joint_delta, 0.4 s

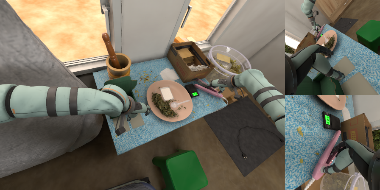R joints 33 75 -4 65 104 -65 -46, 576 -612 22, -2 -37 -93, 77 59 -25, 36, tips 8 5 104, 13 71 105, 5 36 62. L joints 105 31 -87 99 78 -48 30, 498 -123 61, -1 0 -100, -15 99 0, 67, tips 13 1 105, 18 -79 105, 4 -79 106. Torso joints 7. Base. Head -17 30. Camera 340 -27 536, 46 -26 -85, -25 -95 15

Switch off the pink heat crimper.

R496499496501483521537485t505508501i500492500m500500499 L502499500498503499500500t500500500i500500501m500500500 B500500500
